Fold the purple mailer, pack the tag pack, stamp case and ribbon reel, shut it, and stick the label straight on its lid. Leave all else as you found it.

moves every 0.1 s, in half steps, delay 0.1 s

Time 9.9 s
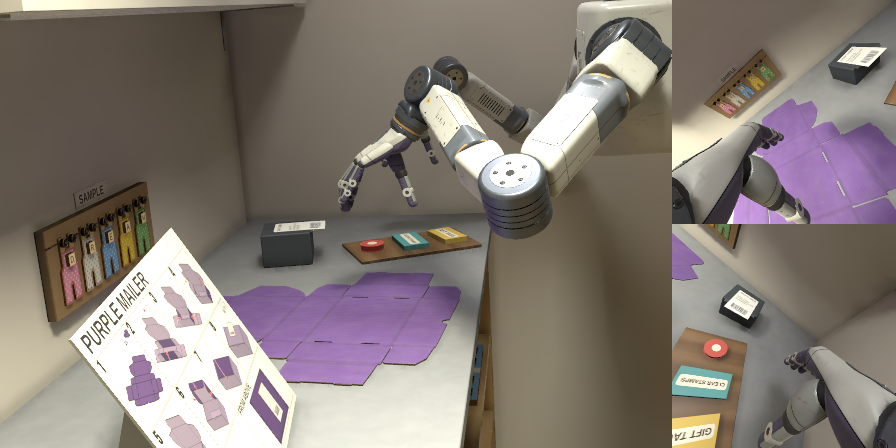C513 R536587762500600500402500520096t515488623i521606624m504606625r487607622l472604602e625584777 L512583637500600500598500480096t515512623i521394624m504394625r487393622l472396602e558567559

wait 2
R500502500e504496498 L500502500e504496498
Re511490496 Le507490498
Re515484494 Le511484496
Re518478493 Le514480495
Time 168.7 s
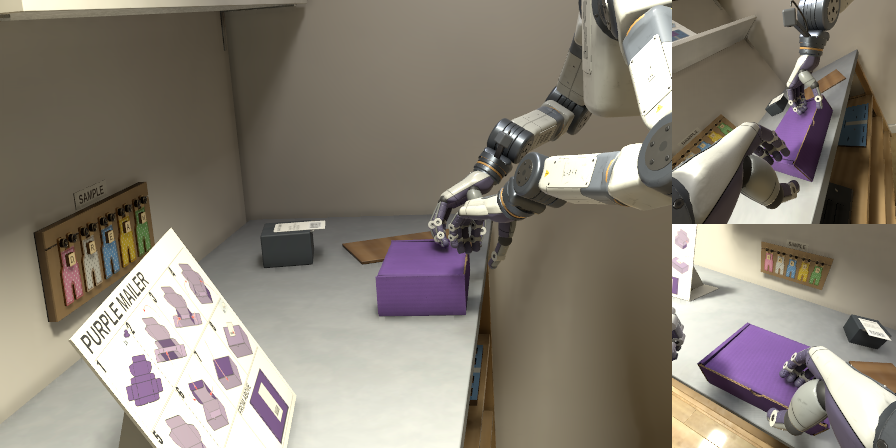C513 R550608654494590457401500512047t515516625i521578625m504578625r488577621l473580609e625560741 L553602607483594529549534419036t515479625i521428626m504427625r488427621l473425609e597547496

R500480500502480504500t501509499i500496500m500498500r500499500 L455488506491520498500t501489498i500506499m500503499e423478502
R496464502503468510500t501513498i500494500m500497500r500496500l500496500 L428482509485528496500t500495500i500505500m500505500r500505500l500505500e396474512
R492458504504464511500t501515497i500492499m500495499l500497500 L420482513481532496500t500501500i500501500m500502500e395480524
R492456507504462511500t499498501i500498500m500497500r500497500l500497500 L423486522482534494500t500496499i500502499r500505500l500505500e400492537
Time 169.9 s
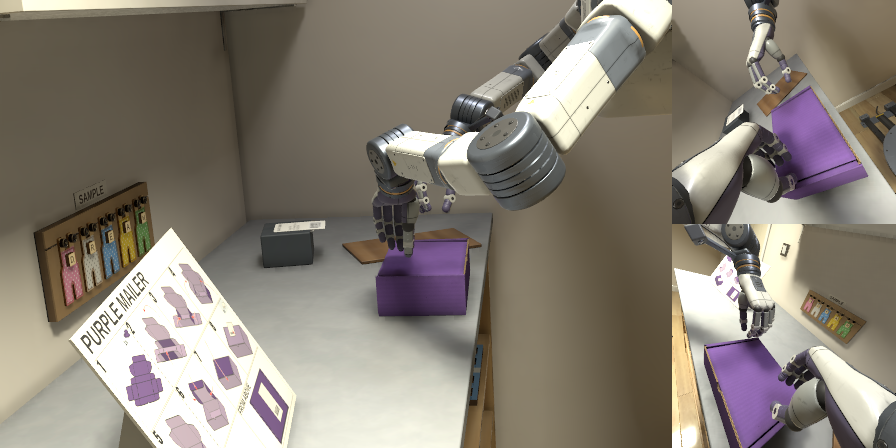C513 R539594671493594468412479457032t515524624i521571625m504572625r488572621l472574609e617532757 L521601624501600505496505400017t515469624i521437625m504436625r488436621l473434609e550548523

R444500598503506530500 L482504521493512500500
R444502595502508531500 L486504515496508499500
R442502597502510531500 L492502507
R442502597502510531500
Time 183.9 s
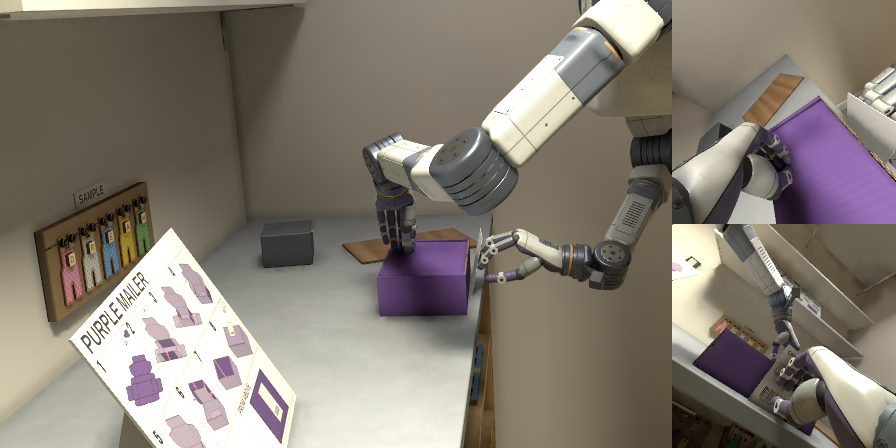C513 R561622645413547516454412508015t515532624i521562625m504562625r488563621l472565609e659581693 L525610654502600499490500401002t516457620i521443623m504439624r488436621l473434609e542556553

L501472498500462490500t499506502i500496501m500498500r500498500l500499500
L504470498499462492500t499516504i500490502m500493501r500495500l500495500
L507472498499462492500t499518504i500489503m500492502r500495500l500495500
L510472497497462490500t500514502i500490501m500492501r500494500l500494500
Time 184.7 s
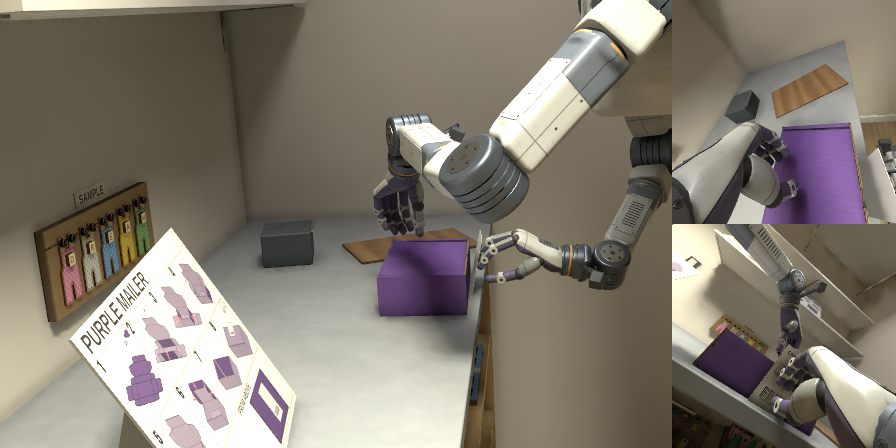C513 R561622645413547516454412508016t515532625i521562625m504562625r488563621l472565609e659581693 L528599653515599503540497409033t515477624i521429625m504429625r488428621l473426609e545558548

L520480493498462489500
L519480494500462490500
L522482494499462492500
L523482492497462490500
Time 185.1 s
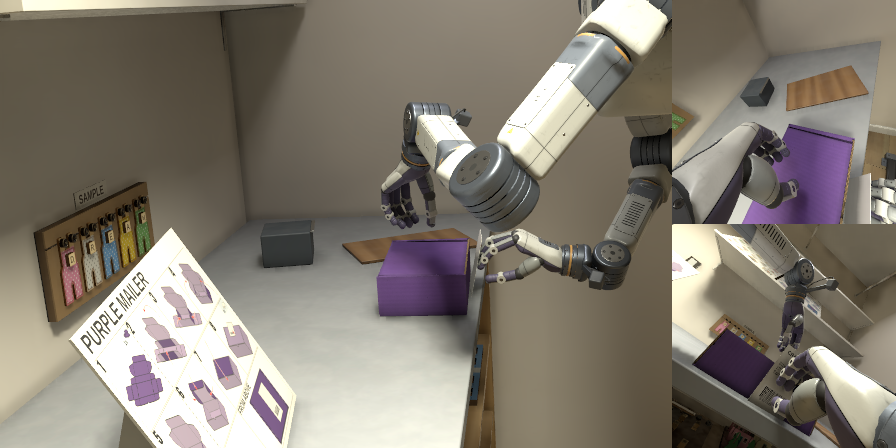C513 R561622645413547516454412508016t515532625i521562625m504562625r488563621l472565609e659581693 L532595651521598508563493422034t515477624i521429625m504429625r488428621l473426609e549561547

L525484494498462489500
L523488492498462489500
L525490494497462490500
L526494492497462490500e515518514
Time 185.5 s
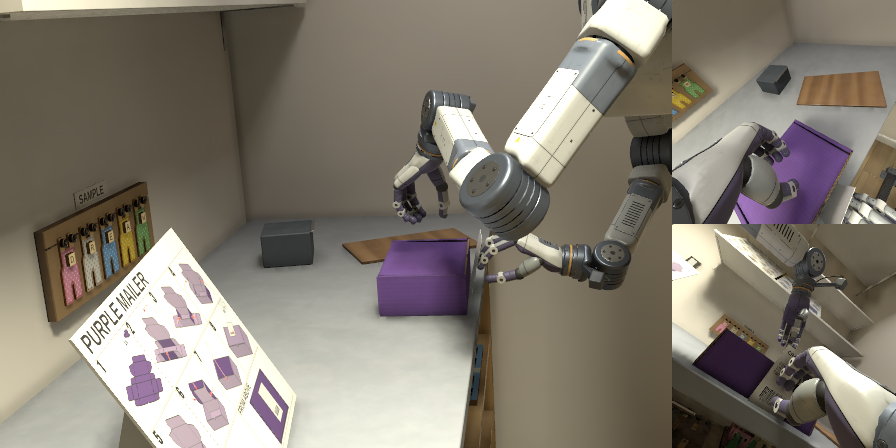C513 R561622645413547516454412508016t515532625i521562625m504562625r488563621l472565609e659581693 L537592650525596513580487442034t515477624i521429625m504429625r488428621l473426609e552565549

L528496493499462492500
L529500492499462492500
L530502493497462490500
L528504493497464490500
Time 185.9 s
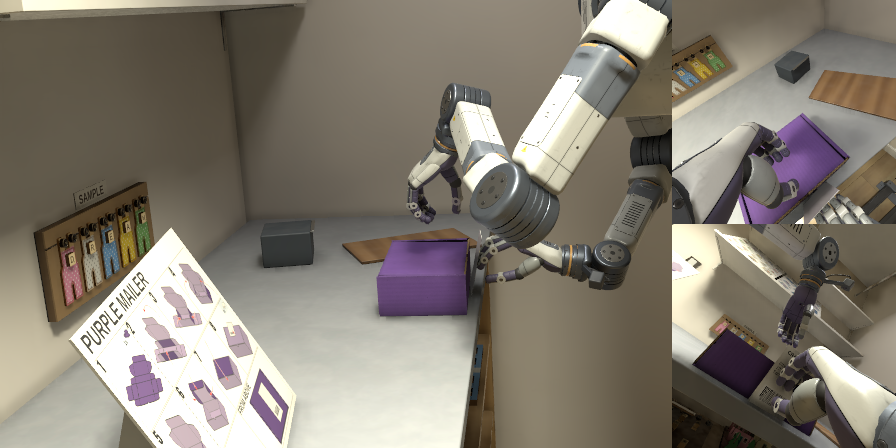C513 R561622645413547516454412508016t515532625i521562625m504562625r488563621l472565609e659581693 L542591649527594519592481465034t515477624i521429625m504429625r488428621l473426609e556569552

L525506496499468492500
L517504498499476494500
hold
hold
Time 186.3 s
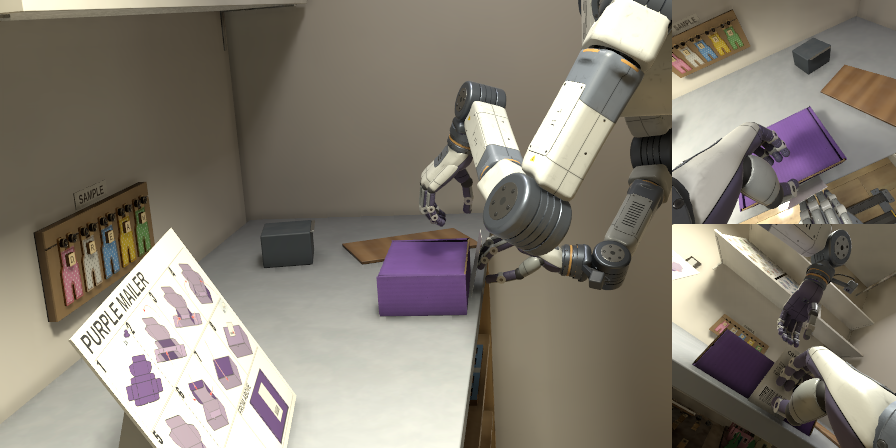C513 R561622645413547516454412508016t515532625i521562625m504562625r488563621l472565609e659581693 L547592648527593524596476484034t515477624i521429625m504429625r488428621l473426609e561574555

hold
R497506500 L525512496501500506500
R497514500 L550524493502500511500
R497518500 L562528491503500512500e533514480
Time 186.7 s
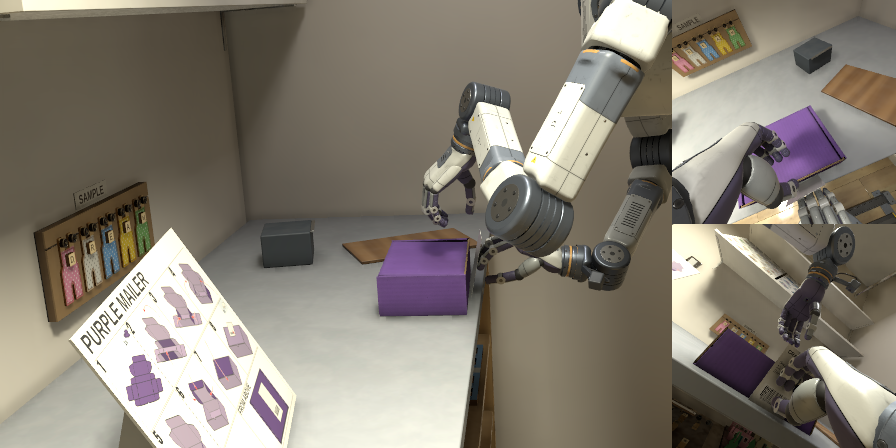C513 R560622645413547516454412508016t515532625i521562625m504562625r488563621l472565609e659581693 L549594648525594524596478484034t515477624i521429625m504429625r488428621l473426609e562574555

R497518500 L549520494503500510500
R496518502 L534514495501502508500
R494516501 L522510497
R497510500 L511506498500500503500
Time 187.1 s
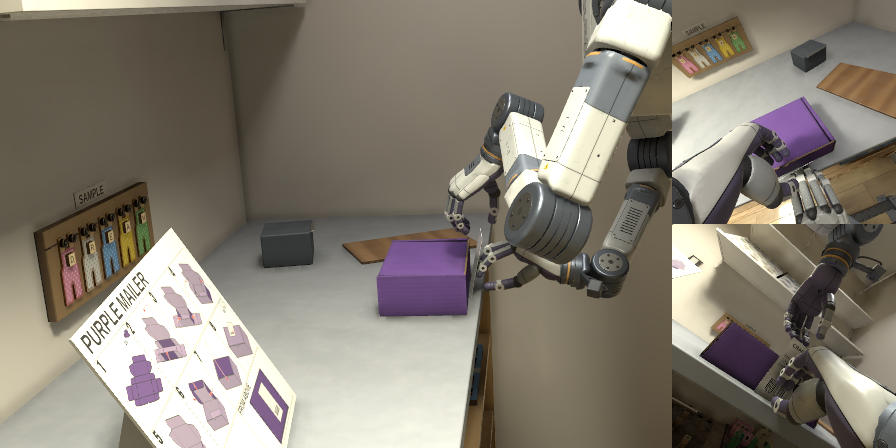C513 R560626646413547516454412508016t515532625i521562625m504562625r488563621l472565609e657582692 L558597646519595525598485483034t515477624i521429625m504429625r488428621l473426609e568577552

L506502499
hold
hold
hold
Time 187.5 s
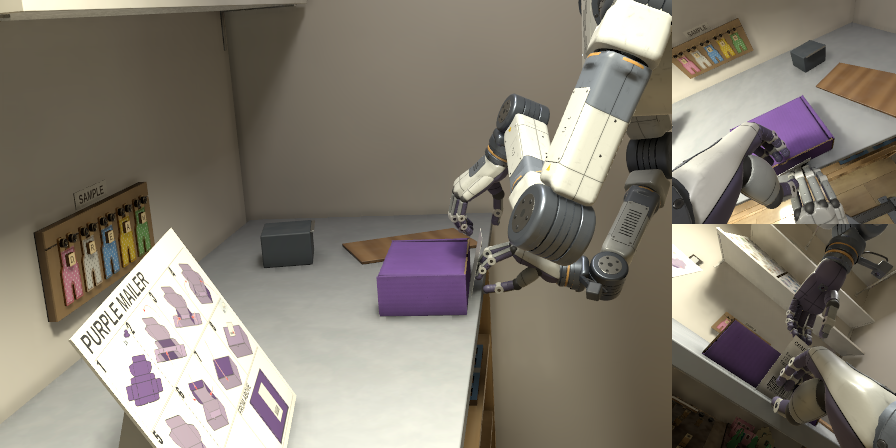C513 R560627645413547516454412508016t515532625i521562625m504562625r488563621l472565609e656582692 L559598646518595525598486484034t515477624i521429625m504429625r488428621l473426609e569577551

L497518500
L494534501
L496538499
L497530500
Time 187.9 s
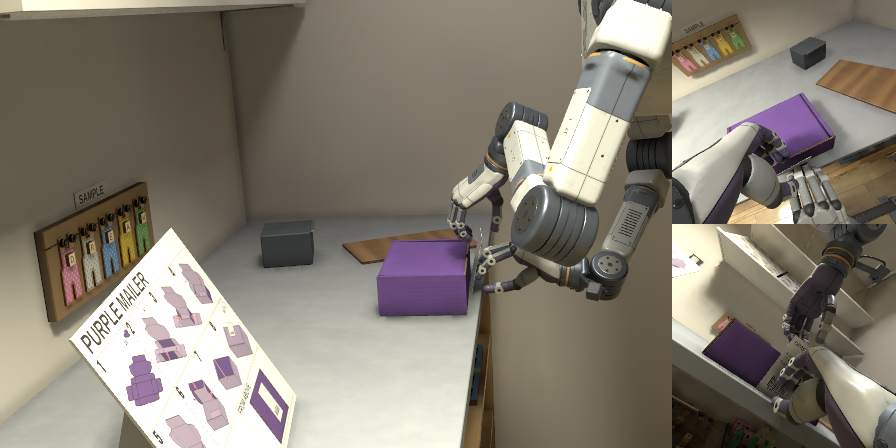C513 R560627646413547516454412508016t515532625i521562625m504562625r488563621l472565609e656582692 L558602646518595525598486484034t515477624i521429625m504429625r488428621l473426609e570577550

L499522502
L499518502
hold
L498504499
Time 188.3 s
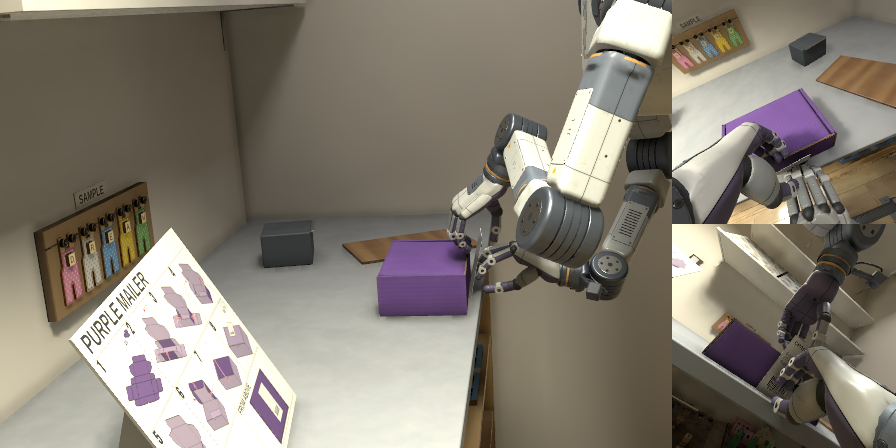C513 R560627646413547516454412508016t515532625i521562625m504562625r488563621l472565609e656582692 L558606647518595525598486484034t515477624i521429625m504429625r488428621l473426609e571578549

hold
Lt500496500i500504500m500505500r500505500l500505500
hold
Lt500496500i500504500m500505500r500505500l500505500
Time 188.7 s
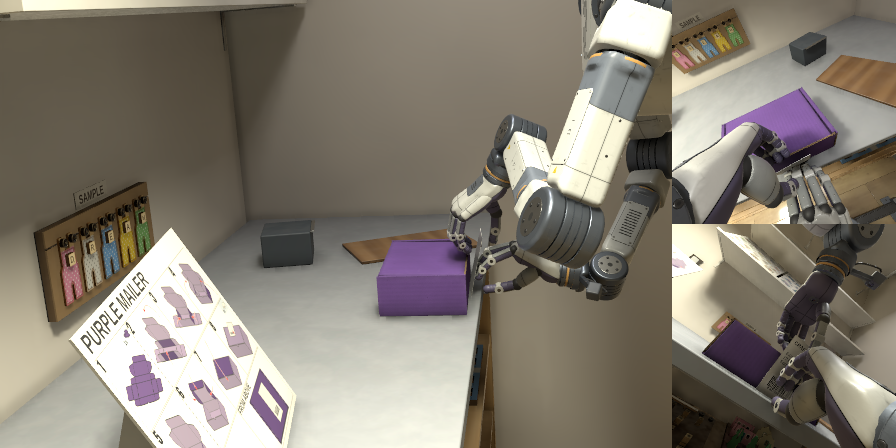C513 R560627645413547516454412508016t515532625i521562625m504562625r488563621l472565609e656582692 L558606646518595525598486484029t515475624i521431625m504432625r488431621l473429609e571578549

Lt500496500i500504500m500505500r500505500l500505500
Li500504500m500505500r500505500l500505500
Lt500496500i500504500m500505500r500505500l500505500
Lt500496500i500504500m500505500r500505500l500505500
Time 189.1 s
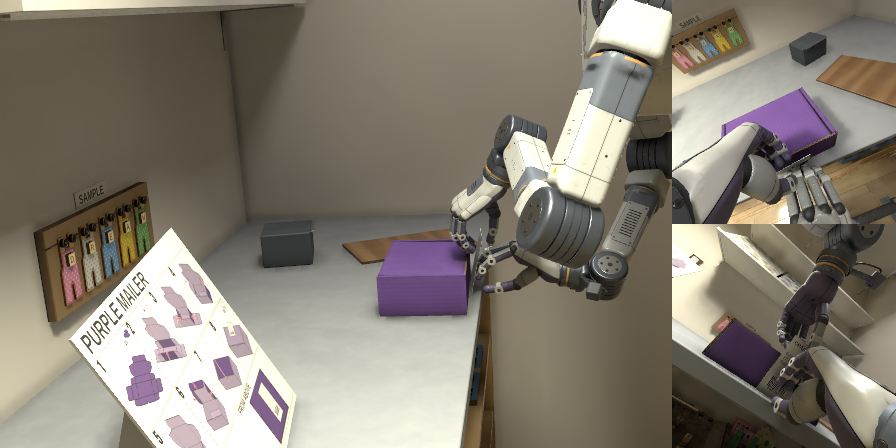C513 R560627645413547516454412508016t515532625i521562625m504562625r488563621l472565609e656582692 L558606646518595525598486484019t515471624i521436625m504438625r488437621l473435609e571578549

Lt500496500i500504500m500505500r500505500l500505500
Lt500496500i500504500m500505500r500505500l500505500
Lt499496500i500504500m500505500r500505500l500505500
Lt499496500i500504500m500506500r500505500l500505500
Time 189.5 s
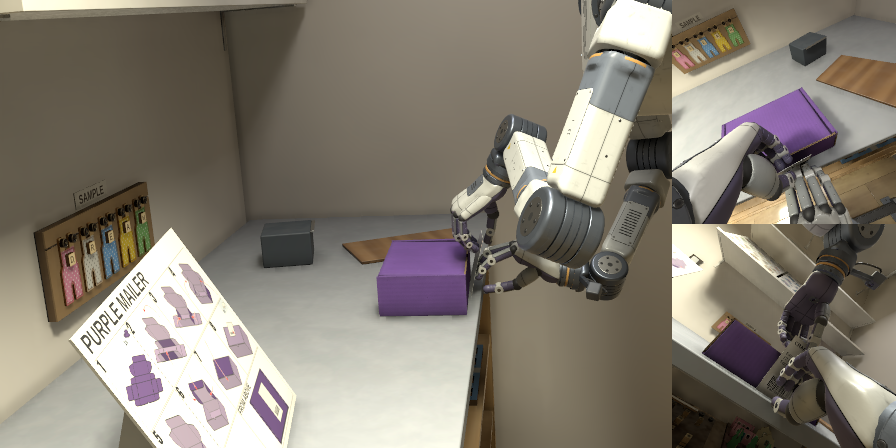C513 R560627645413547516454412508016t515532625i521562625m504562625r488563621l472565609e656582692 L558606646518595525598486484008t516466624i521441625m504444626r488444622l473442609e571578549

Lt500496500i500504500r500505500l500504500
Lt500496500i500504500
Lt500495500i500505500
Lt500495500i500505500
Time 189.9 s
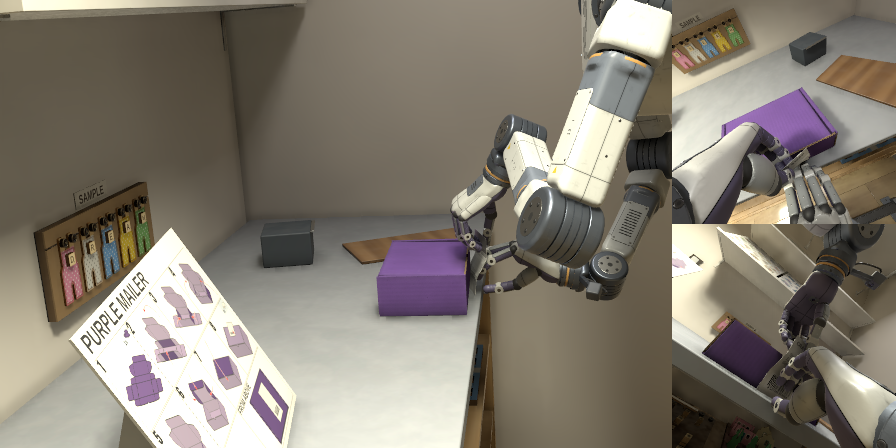C513 R560627645413547516454412508016t515532625i521562625m504562625r488563621l472565609e656582692 L558606646518595525598486484000t515462624i521446625m504449626r488449622l473446609e571578549

Lt500497499i500501499m500502499r500504500l500505500
Lt501492497i500503498m500504498
Lt502486494i499506497m500506497
hold
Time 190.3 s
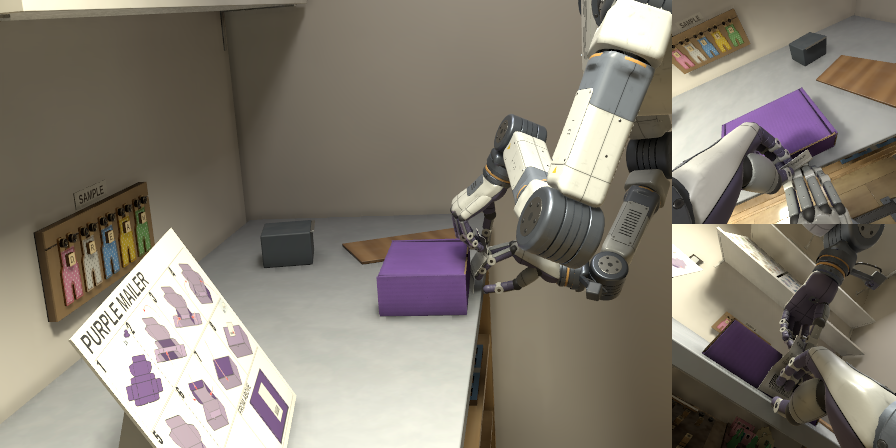C513 R560627645413547516454412508016t515532625i521562625m504562625r488563621l472565609e656582692 L558606646518595525598486484000t515460624i521447625m504449626r488453622l473451610e571578549

Li499508497m501506497
hold
hold
R517500498
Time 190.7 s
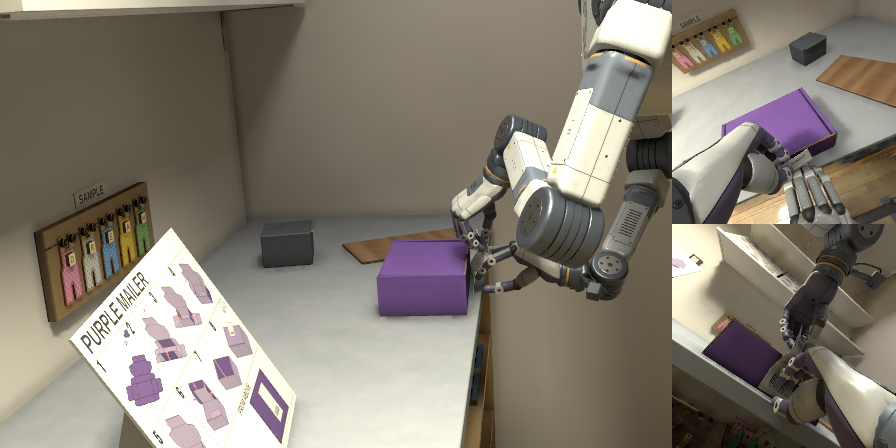C513 R560627645413547516454412508016t515532625i521562625m504562625r488563621l472565609e656582692 L558606646518595525598486484000t515459624i521447625m504449625r488453622l473451609e571578549

R535500494 L502500501
R549498492 L504492501
R546496495500498500500t500499500i500501500m500501500r500501500l500501500 L506484499
R532492507501486496500 L506480499e492496504
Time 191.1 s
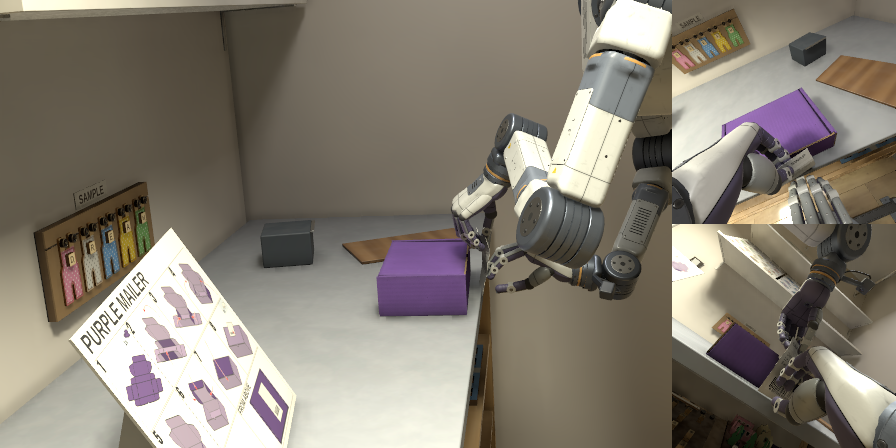C513 R566626644413547516454412508016t515532625i521562625m504562625r488563621l472565609e659581692 L558606647518595525598486484000t515459624i521447625m505450625r488453622l473451609e571578549

R517490520503472490500t500499500l500501500 L506476499e490496507
R508488533505464486500 L504450501e484496518
R506488535505462486500 L502422501e477496530
R508486533508462486500 L493410502498500496500e469492542
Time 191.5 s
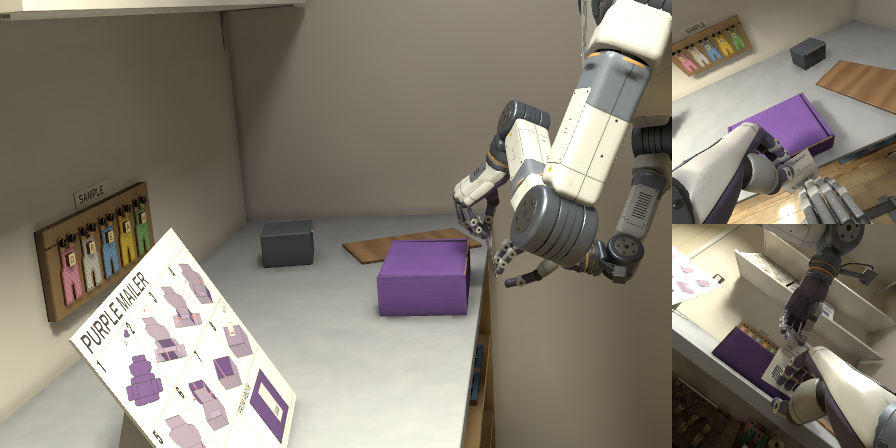C513 R570625648415553501447415497018t515531625i521563625m504563625r488564621l473566609e663577704 L559598646518595525598486484000t515459624i521447625m505450625r488453622l473451609e570577551

R506486532510462487500 L483420502497500488500e466490545
R504486531512464487500 L468444506495500476500
R502486531512464487500 L457466508494500465500
R502484531514464485500 L446484509493500460500e455472524
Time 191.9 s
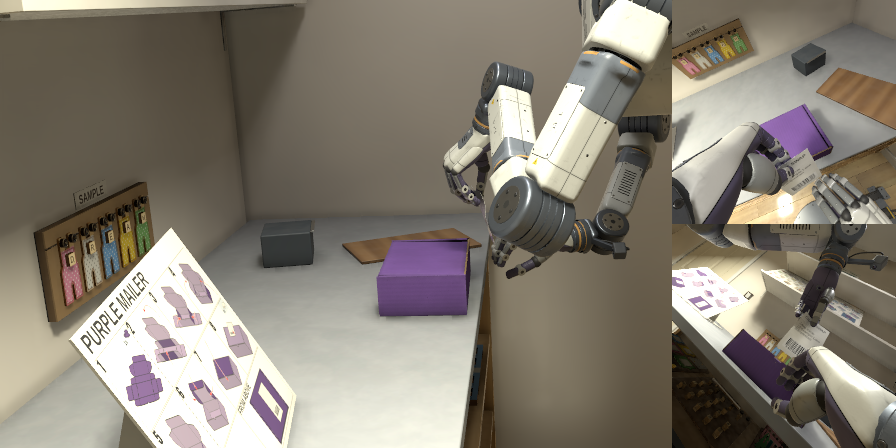C513 R572622654422561485443421477018t515530625i521563625m504563625r488564621l473566609e661568723 L556584647528593523596475484000t515459624i521447625m505450625r488453622l473451609e563576559

R503482530514466488500 L440492510493502460500e436456509
R502480527515466486500 L430504510493500460500e428444499
R499480524516466485500 L426514512494500458500t500488496e434446501
R497476528516466485500 L420522513493498460500e452456511
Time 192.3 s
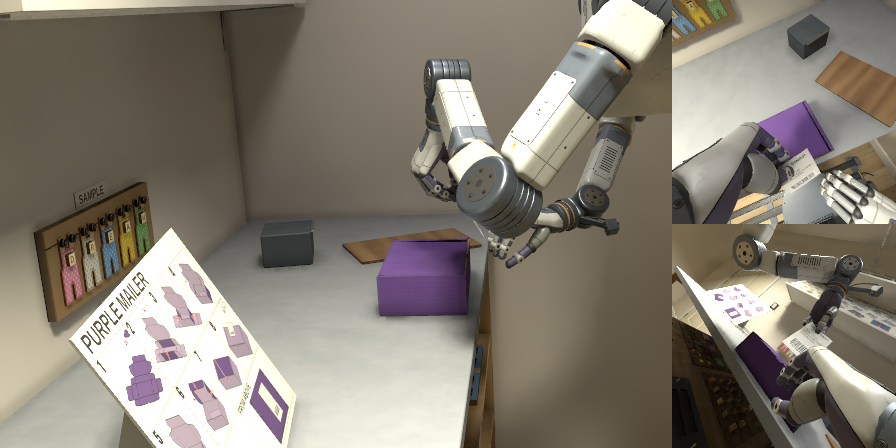C513 R572619659434570474444430455018t515530625i521563625m504563625r488564621l473566609e656557738 L544583649553583519585449486000t515459624i521447625m505450625r488453622l473451609e553568562

R497472528518468486500 L425524514493500462500e460462520
R496468529518468486500 L439520512495500466500e463462520
R497466528521468486500 L451516508496500475500e463460512
R494464528521468486500 L464512505496500482500e473468510
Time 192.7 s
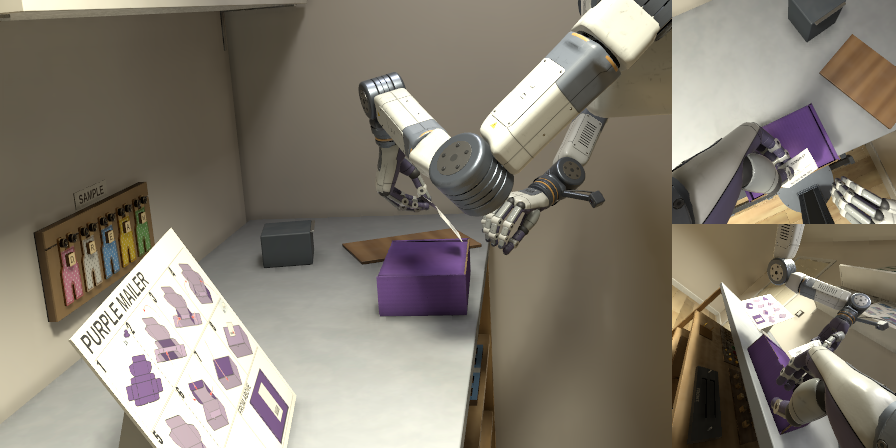C513 R572614664448580470450443435018t515530625i521563625m504563625r488564621l473566609e649545749 L532587651573567516569428488000t515459624i521447625m505450625r488453622l473451609e544560565

R494462525522470484500 L475508504498500489500e481476508
R492462527522472484500 L486504502500500493500
R492462527522474484500 L494502501
R485464526525476484500e458448523
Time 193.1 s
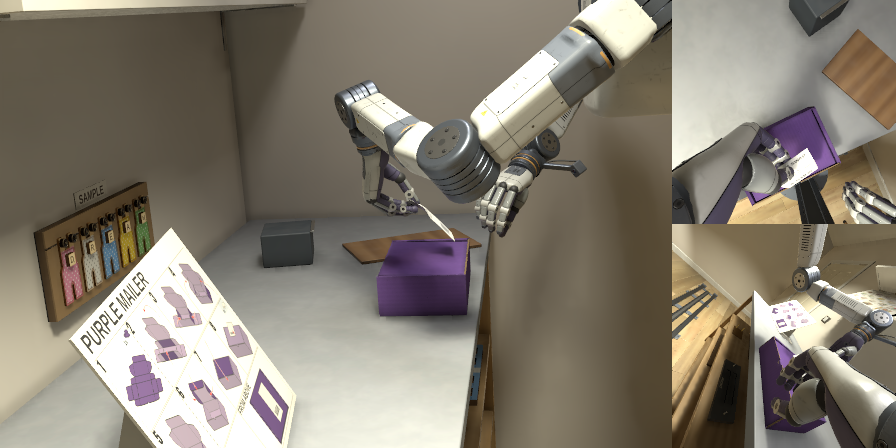C513 R572607670462589474459459418018t515530625i521563625m504563625r488564621l473566609e642532757 L527588652578561515563423489000t515459624i521447625m505450625r488453622l473451609e539555567

R476466525528476483500 L500500500499498502500
R465474516527476480500
R449480512526478479500
R436492505522482477500
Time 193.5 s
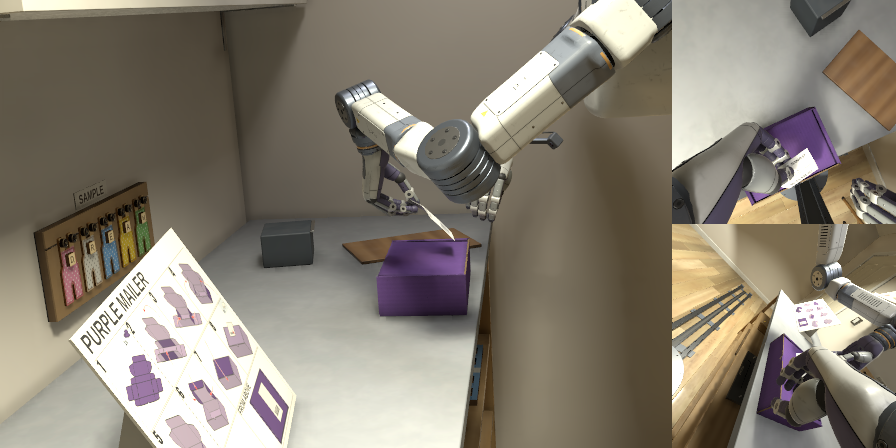C513 R567601675477596487470480407018t515530625i521563625m504563625r488564621l473566609e634526760 L527588652577562515563423490000t515459624i521447625m505450625r488453622l473451609e539555567

R429498502519484474500
R434502501516488475500
R446500499511490478500
R463502500508494483500
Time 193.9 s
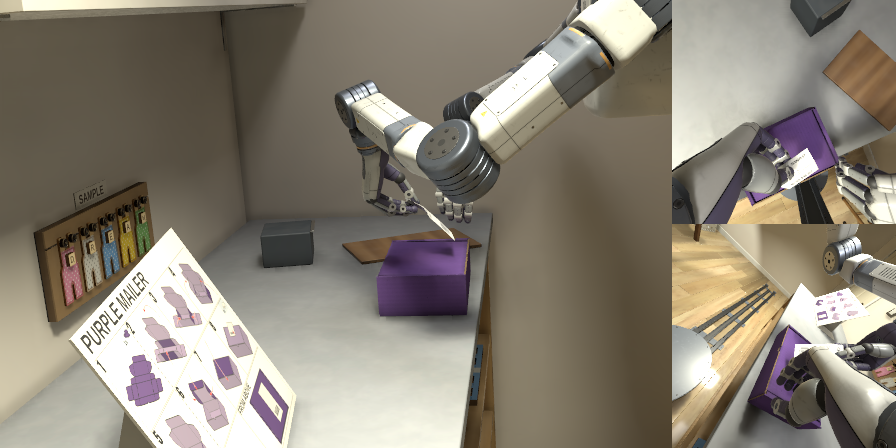C513 R554601675494600497478496403018t515530625i521563625m504563625r488564621l473566609e619535756 L527588652577562515563423490000t515459624i521447625m505450625r488453622l473451609e539555567

R474500498504496488500
R486502499
R494500501501500498500
hold
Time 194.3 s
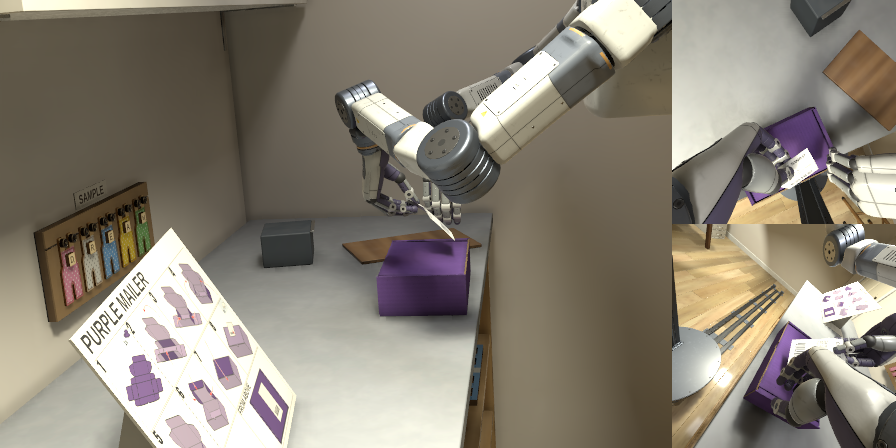C513 R550601675501600499480500402018t515530625i521563625m504563625r488564621l473566609e611539753 L527588652577562515563423490000t515459624i521447625m505450625r488453622l473451609e539555567

hold
hold
hold
L496520499505510494500e494492501
L492538501508520486500e492486504
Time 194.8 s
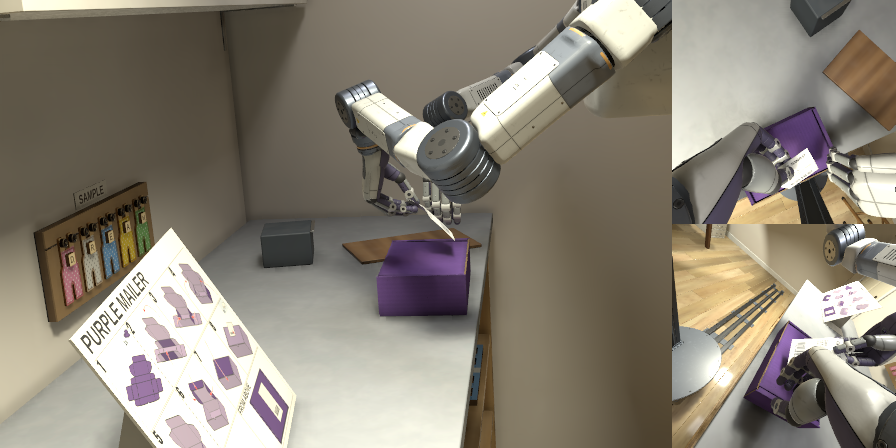C513 R550601675501600500480500402018t515530625i521563625m504563625r488564621l473566609e611539753 L527588652577562515563423489000t515459624i521447625m505450625r488453622l473451609e539555567

L487546500510524483500e493490512
L489544502511520486500
L487544500506512492500
L488542503
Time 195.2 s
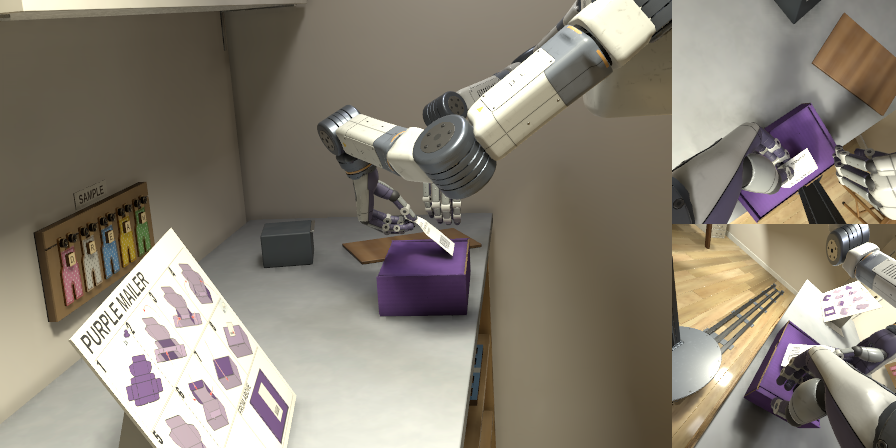C513 R550601675501600500480500402018t515530625i521563625m504563625r488564621l473566609e611539753 L525596652585552507552418475000t515459624i521447625m505450625r488453622l473451609e538553569

L488536503
L489532502
L492524501
L494518501
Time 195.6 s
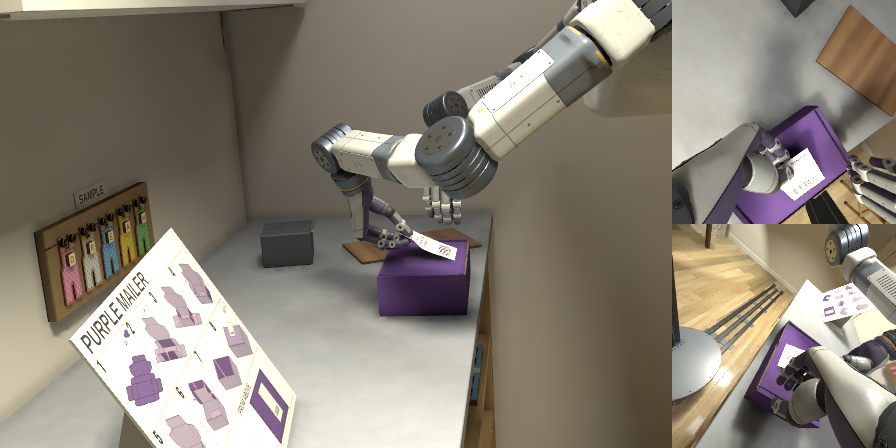C513 R550601675501600500480500402018t515530625i521563625m504563625r488564621l473566609e611539753 L523603652585552506551418475000t515459624i521447625m505450625r488453622l473451609e539554572

L497510500
hold
hold
hold
R492504477 L498500499500498500500
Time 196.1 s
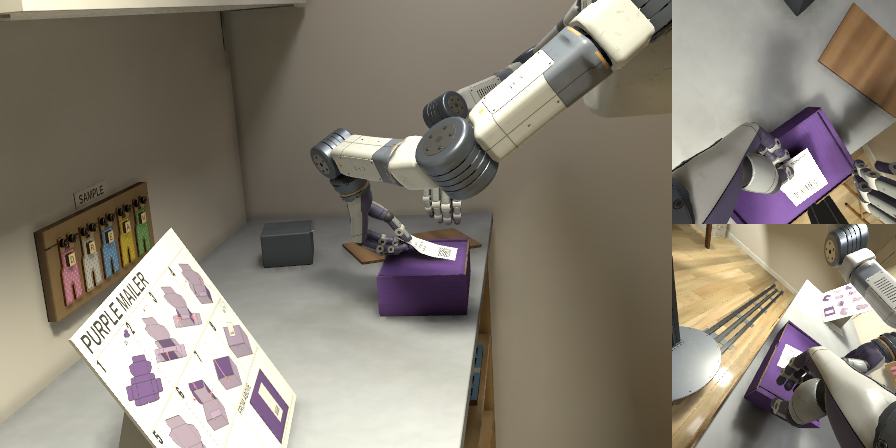C513 R550601675501600500480500402018t515530625i521563625m504563625r488564621l473566609e611539753 L522605652585552506552418475000t515459624i521447625m505450625r488453622l473451609e539555573

R486506452
R482508437 L498500499500498500500
R480508437
R481508438 L500500500
